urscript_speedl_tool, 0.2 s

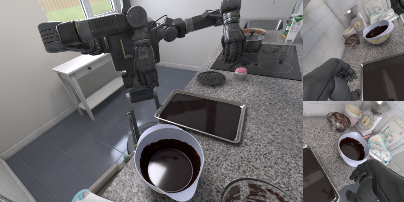R -22 297 518, 16 97 20, -8 21 -97, 26, tips 15 26 124, 21 67 125, 4 68 125, -12 69 122, -27 71 109. L 286 293 624, -3 100 -9, 13 10 99, 25, tips 15 -27 124, 21 -66 125, 4 -68 125, -12 -69 122, -27 -71 109. Camera 543, -8 61 79, 99 13 0

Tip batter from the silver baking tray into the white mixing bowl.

speedl(in_tool([0.093, 0.028, 0.155, 0.16, 0.15, 0.26]), a=5) # right
rq_move(199) # right
set_thumb([-0.004, -0.006, 0.001]) # right
set_index([0.000, 0.003, -0.004]) # right
set_middle([0.000, 0.000, 0.001]) # right
set_ring([0.000, 0.000, 0.000]) # right
set_little([0.000, 0.000, 0.000]) # right
speedl(in_tool([-0.055, 0.034, 0.167, 0.09, 0.03, 0.29]), a=5) # left
rq_move(183) # left
set_thumb([-0.005, 0.034, 0.009]) # left
set_index([0.000, -0.026, 0.006]) # left
set_middle([0.000, -0.014, 0.004]) # left
set_ring([0.000, 0.000, 0.000]) # left
set_little([0.000, 0.000, 0.000]) # left
